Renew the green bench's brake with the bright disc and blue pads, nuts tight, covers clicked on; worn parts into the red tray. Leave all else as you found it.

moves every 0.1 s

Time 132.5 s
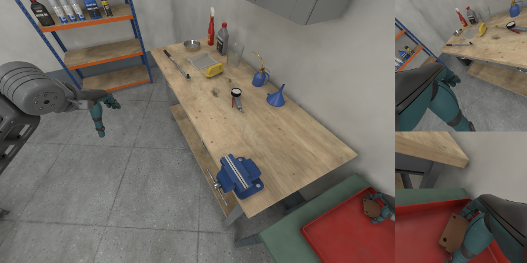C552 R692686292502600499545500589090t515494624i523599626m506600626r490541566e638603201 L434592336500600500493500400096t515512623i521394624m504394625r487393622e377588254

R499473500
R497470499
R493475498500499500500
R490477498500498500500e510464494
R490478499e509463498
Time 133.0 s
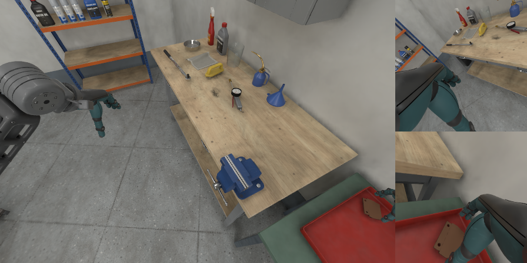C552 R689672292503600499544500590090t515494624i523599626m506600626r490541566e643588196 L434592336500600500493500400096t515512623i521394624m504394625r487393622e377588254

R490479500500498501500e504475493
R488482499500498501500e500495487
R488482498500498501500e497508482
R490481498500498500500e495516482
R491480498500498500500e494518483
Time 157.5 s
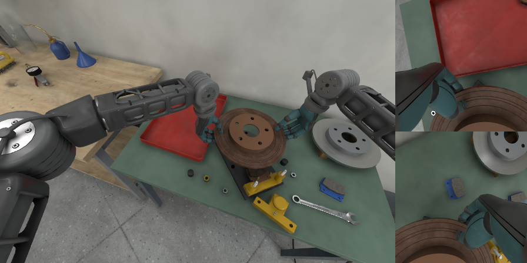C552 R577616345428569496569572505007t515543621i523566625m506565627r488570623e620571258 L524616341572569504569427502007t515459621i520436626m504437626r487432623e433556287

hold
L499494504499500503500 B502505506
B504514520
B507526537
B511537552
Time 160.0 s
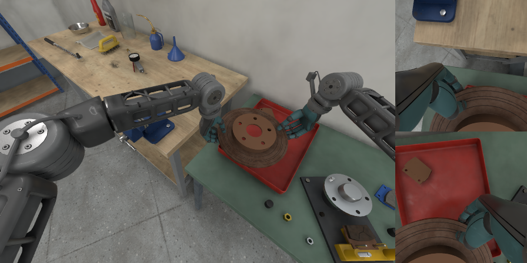C552 R582618348426567497567574508007t515543621i523566625m506565627r488570623e620572258 L528618342572569507570428501007t514458621i520436626m504437626r487432623e437557287

R535509519507498497500 L533510513506497503500
R538511520508497497500 L537512514507496503500
R539512521508497497500 L538513515507496503500
R538511521507497497500 L537513514507497503500
R534510520507497497500 L533511513507497503500
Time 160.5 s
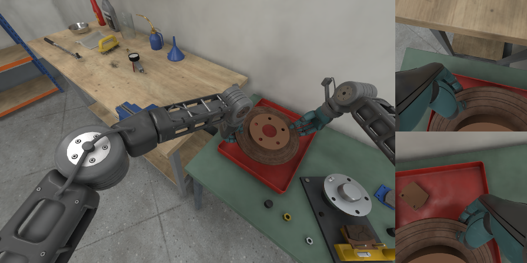C552 R601628357426567502566572522007t515543621i523566625m506565627r487570623e619576259 L548628349570568520570429495007t514458621i520436626m504437626r487432623e458564286

R524509515505498497500 L523510510505497503500
R514509510503499497500 L513510507e514523495
R505504507 L504504505e503518499
Le500504500
hold
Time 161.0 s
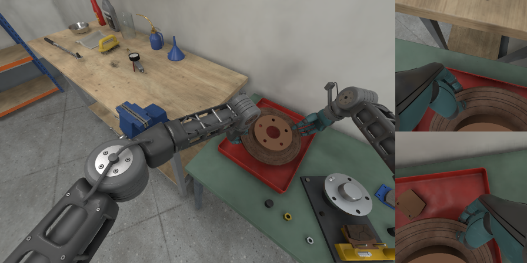C552 R606633360426567504565571526007t515543621i523566625m506565627r487570623e617578261 L553632351570567524570429494007t514458621i520436626m504437626r487432623e466572284

L502493504499499502500
L502494502
hold
R502495503 L500496502
R503499502 L502499501
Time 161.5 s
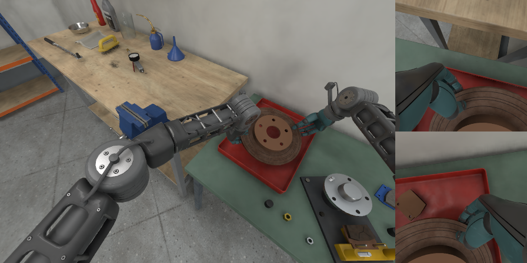C552 R606633360426567504565571526007t515543621i523566625m506565627r487570623e617578261 L553633351570567524570429494007t514458621i520436626m504437626r487432623e466572284

R504504501 L503504500
R504507500 L503507499
R502506502e501501499 L501507500
R502501504e500498499 L501502502
Re501495500 Le499504500
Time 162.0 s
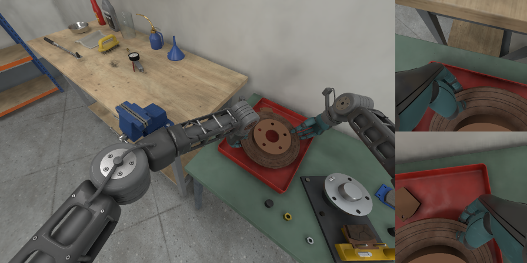C552 R607638359426567504565571526007t515544621i523566625m506565627r487570623e617581260 L554638350570567524570429494007t514458621i520436626m504436626r487432623e467575284

L501493504e499502500
Le498504500
Le498503500
Le498503500
Le498504500
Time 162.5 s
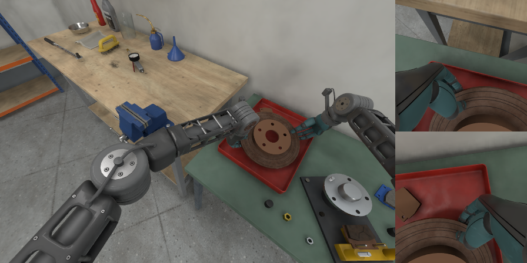C552 R607638359426567504565571526007t515543621i523566625m506565627r487570623e617580260 L554638350570567524570429494007t514458621i520436626m504436626r487432623e467575284

R502496504e499497500 L501496503e501508499
R502498504e499497500 L501499503e501511498
R501500503e500502500 L501501502
R502499504e498503500 L501500502
R502499504e499500500 L501500503
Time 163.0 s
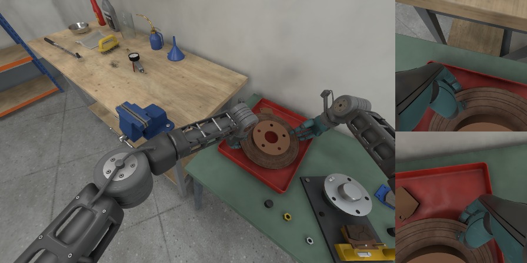C552 R607641359426567504565571526007t515544621i523566625m506565627r487570623e617582260 L554640350570567524570429494007t514458621i520436626m504437626r487432623e467579283

R502500504e500499500 L501501503
R502501504 L501501502
R501501503 L501501501
R501501503 L501501501
R502501503 L501501501
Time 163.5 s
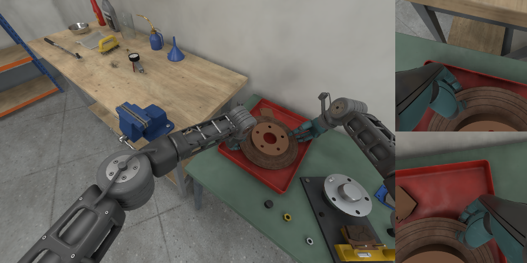C552 R606643359426567503565571525007t516544621i523567626m506565627r487568623e616583261 L554643350570567524570429495007t515458621i520435626m504437626r487434622e467580283

R502502503 L502501502
R502502503t505535477i497467486r501492497 L502502502t506465477i500533485r501508497
R502502503 L502502501
R501502503 L501502501
R501504503i499465485 L501504500r500506498
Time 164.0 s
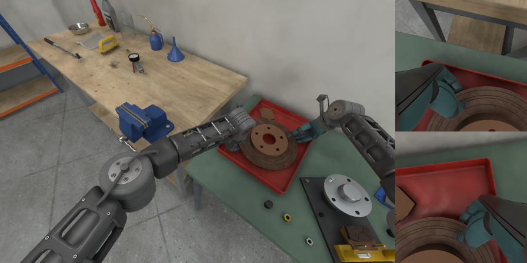C552 R607645359426567503566571525007t516544621i521568626m505564627r487566622e615584261 L554645350570567524570428495007t515458621i520434626m504438626r487435622e468582282

R501505502 L501506500
R502495501500500499500 L499495501499500502500
R501495501500500498500 L500495500500500503500
L501496501501499503500
Rt504535477r500494498
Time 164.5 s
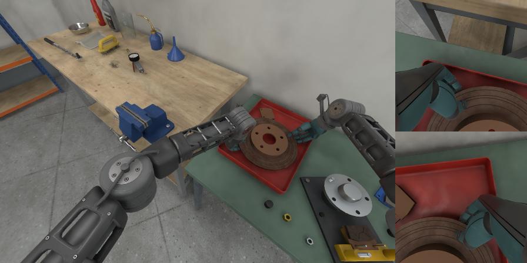C552 R606645359426567502565572525007t516544621i520568626m505564627r487567622e614583261 L554645350570567523570429495007t515458621i520434626m504437626r487435622e469581282

hold
hold
R503494502500500499500
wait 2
Lt505465477
hold
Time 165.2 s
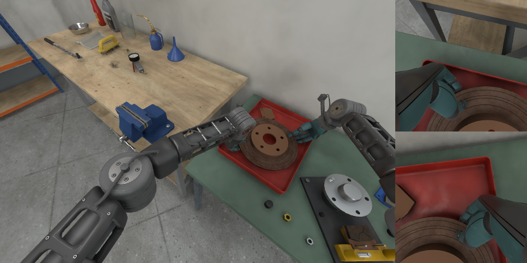C552 R607645359425566502564573524007t515544621i520568626m505565627r487567622e614584262 L554645350570567523570428495007t515458621i520434626m504437626r487435622e468581282

R503494502500500499500
hold
hold
Rt503533478 L500496502
Rt503532479i499467486m500483492 Lt504466479i500532485m501516492
R501500504502500496500t501516492i500483496m500491497r501497499 L501500502502500502500t502483492i500517495m501508497r501503499
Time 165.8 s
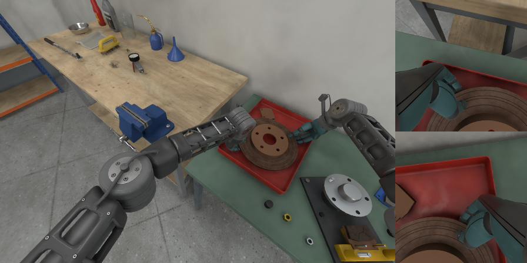C552 R607645358424565502563574524006t515545621i521568626m505565627r487567622e614584262 L554645350571567523570428495007t515458621i520434626m504437626r487435622e468581282

R500501505504501492500t500499500i499500500m500501500r500501500 L501500502502500503500t500501500i499500500m500499500r500499500
R499500505504501488500t499498500i499502500m500503500r500503500 L501500501500499506500t500502500i500498500m500497500r500497500
R500500503503500487500t500496500i499502499m501504499r500505500 L500500501500499507500t499505500i500497499m500495499r500495500
R501501502503500487500t500496500 L497501501500500506500i500500499m500496499
R503502501503500486500r500503500 L494502501499500506500
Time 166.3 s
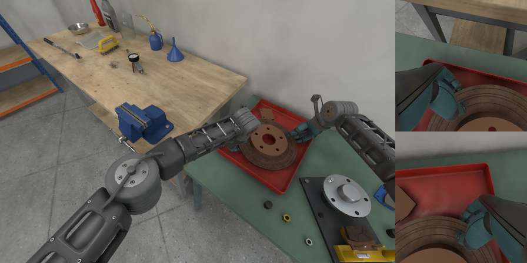C552 R606645360436576506575561527015t515541621i520575626m505569627r486570622e618583259 L554645350566571524574433494016t514462621i520427626m504434626r487432622e472581280

R503502500502500486500r500504500 L492502501499499506500t500501500r500497500
R505502500502501485500t500491503i501495499m499497498r501498499 L490501501499499506500i500503500m500497500r499496500
R506502499502501486500t500499501i501491498m499494497 L487501500499500506500i500503500m500496500r499495500
R505502499501500488500t501511497i500486497m499491496r501496499 L486501500499500506500i500503500r499494500
R506501499501500492500t503521493i500486497m499489496r501496499 L487501500499500506500m500496500e498502501
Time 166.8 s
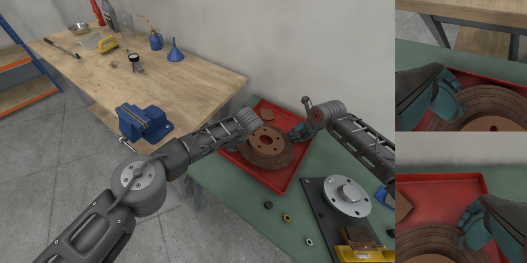C552 R607646360454588510586542529012t516538622i521566624m504564624r487568621e619581258 L551645350559577523580440496017t514463621i519428626m504433626r487431621e475580279

R504503500500500495500t502514495i500491498 L490501499499500506500i500504499r500495501e500503498
R507503500t499483505i500504502m500504502r500499501 L491501499r500495501
R506501500 L493501500
R507501500i500505502 Lr500495502
R507501501 Li500505499r500494502
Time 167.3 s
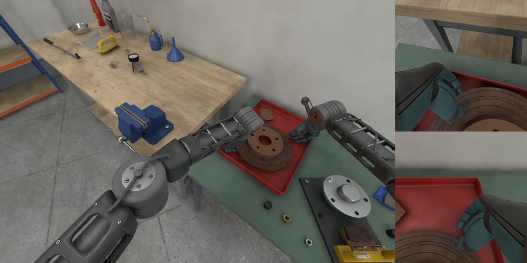C552 R611646360458590510588538529019t515531624i521565625m504565625r487566622e619581258 L549646349556580522583444496018t514463621i519428626m504433626r487431621e475581279

R505501501
Li501505499m499497499r499493502
hold
Li501506499
Lr499492502
Lm500497500
Li500507499
R497501500
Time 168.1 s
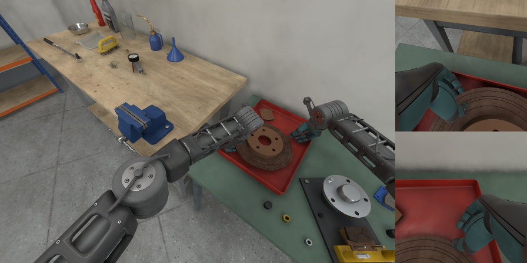C552 R613647361458590510588538529021t515529624i521565625m504565625r487566622e619581258 L549645349555580522583444497018t514463621i520428626m503432626r487431622e475581279

Lr500491502
Li500508499
Lm500498500
Li499509499r499490501
L495502500500500502500
L494501500500500503500i500509498
L492501500500500505500
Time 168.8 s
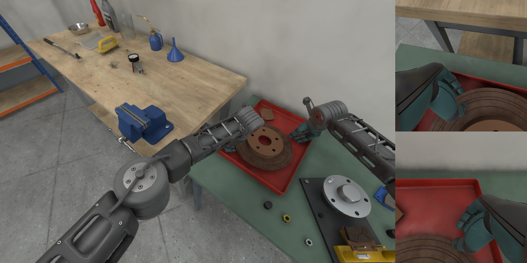C552 R612647361458590510588538529021t515529624i521565625m504565625r487566622e619581258 L549646349554581522583445497017t514463621i519429627m503432626r487430622e476581278

R498500499 L491501499500500506500r499490502
L493501499499500506500m501499499
L496502499499500505500i500498501m500502500
L497502498499500504500i500496501m500503500r499495501
L497503498500500503500i500496501r499497500
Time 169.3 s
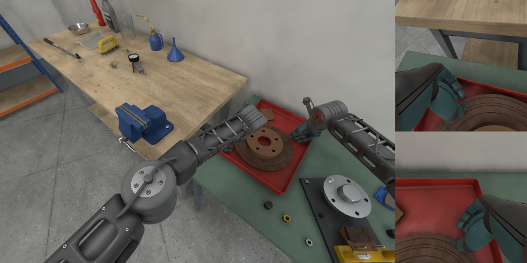C552 R612647360458590510588538529021t515529624i521565625m504565625r487566622e619581258 L546645349547586521588453498015t514463621i519434625m503432626r486425623e481580276

Lr500498500
Lr500499500
hold
R500497500 L499499499r500500501
R501486500 L498487499
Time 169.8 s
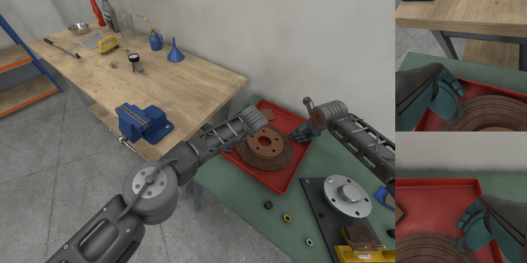C552 R612646360458590510588538529021t515529624i521565625m504565625r487566622e619581258 L545645349545587522589454498015t514463621i519432626m503433626r486426623e481580276

R501476500e504487498 L497474499t500502500r500502500
R502471500 L497468500t500505502i501501500m500501500r501507499
R502474500 L497472499t501506503i501502500r501508499
R501485499 L498484499t501506503r501506499
L499495499
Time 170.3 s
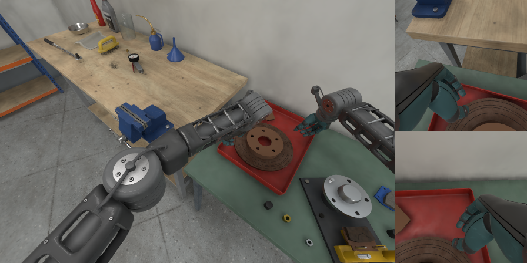C552 R613634360458590510588538529021t515529624i521565625m504565625r487566622e621575257 L544632348545586522589454498020t515469624i520434626m503434626r487433622e475574280

Lt500502501
hold
Lt500501500
hold
L501501500
R501500501
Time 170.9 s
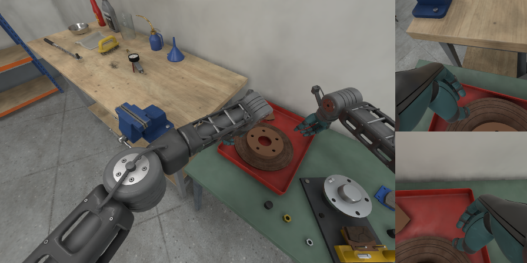C552 R613634360458590510588538529021t515529624i521565625m504565625r487566622e621575257 L544632348545586522589454498023t515472624i520434626m503434626r488434622e475574280

hold
hold
hold
hold
R500498499 L500498500
R500494500e500493500 L500494500e500492500
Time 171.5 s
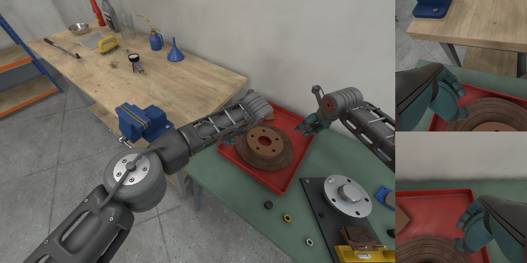C552 R613634360458590510588538529021t515529624i521565625m504565625r487566622e621576257 L544632348545586522589454498023t515472624i520434626m503434626r488434622e475574280

R501487500e500486500 L500487500e499484500
R500481501e500481500 L500481501e500479500
R500476500e501480500 L500477500e499480500
R500477500e500481500 L500477500e499481500
R501482500e500483500 L500481500e500482500
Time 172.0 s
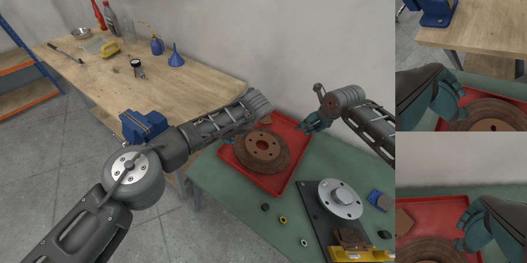C552 R613632360458590510588538529021t515529624i521565625m504565625r487566622e621575257 L544630348545586522589454498023t515472624i520434626m503434626r488434622e475573280

R500486500e500485500 L500485500e499484499
R500483500e499482499 L500484500e500483500
R500479500e500479500 L500480500e500479500
R500481500e500481500 L501481500e500482500
R500483500e500484500 L500483500e499484500
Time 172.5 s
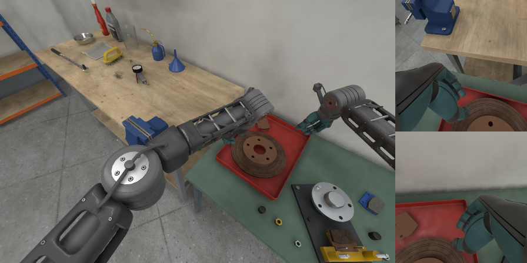C552 R613632360458590510588538529021t515529624i521565625m504565625r487566622e621575257 L544630348545586522589454498023t515472624i520434626m503434626r488434622e475573280

R500484500e499484501 L499484500e500484500
R500482500e499481500 L500482500e500481500
R500480500e500479500 L501480500e500479500
R500482500e500481500 L500482500e500481500
R500481500e499481499 L500482500e500481500
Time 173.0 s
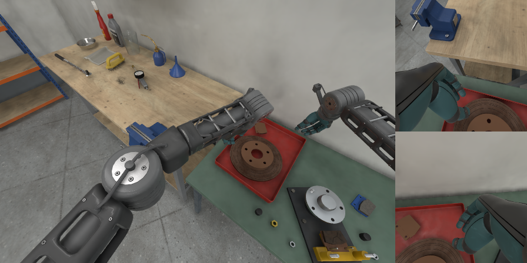C552 R613633360458590510588538529021t515529624i521565625m504565625r487566622e621576257 L544631348545586522589454498023t515472624i520434626m503434626r488434622e475573280

R500479500e499479499 L500479500e500479500
R500480500e500479500 L500480500e500480500
R500486500e500482500 L500486500e500483499
R500494500e499489501 L500493500e501490499
hold
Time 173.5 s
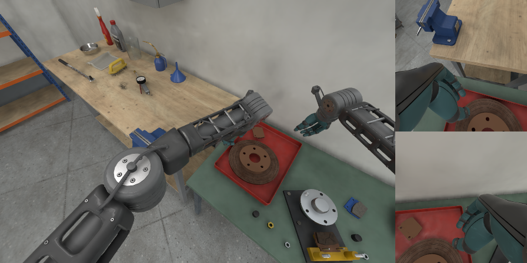C552 R613635361458590510588538529021t515529624i521565625m504565625r487566622e620576257 L544633348545586522589454498023t515472624i520434626m503434626r488434622e475574280

hold
hold
hold
R500499500
B498497505
B492488519
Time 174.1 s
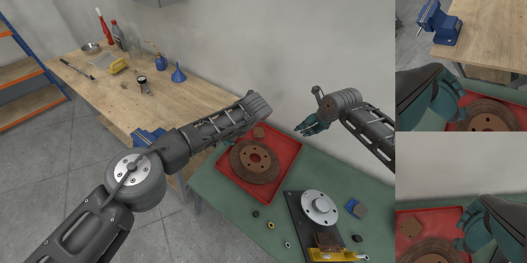C552 R613634361458590510588538529021t515529624i521565625m504565625r487566622e621576257 L544632348545586522589454498023t515472624i520434626m503434626r488434622e475574280

B483476537
B477469549
B475468551
B478475543
B486485527
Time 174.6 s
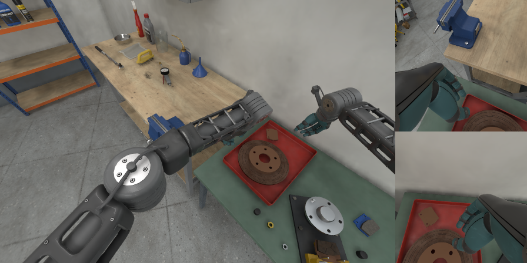C552 R613634360458590509588538529021t515529624i521565625m504565625r487566622e620575257 L544632348546586522589454498023t515472624i520434626m503434626r488434622e475573281

hold
hold
hold
R499500499
hold
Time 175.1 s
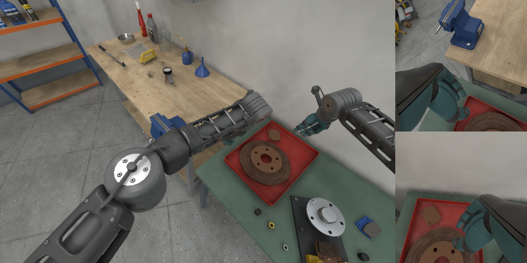C552 R613634360458590510588538529021t515529624i521565625m504565625r487566622e621575257 L544632348545586522589454498023t515472624i520434626m503434626r488434622e475573280

L500500500
hold
hold
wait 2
Rt500496501i500505501m500502500r500500499
Rt499484502i501518502m500512502r501490493
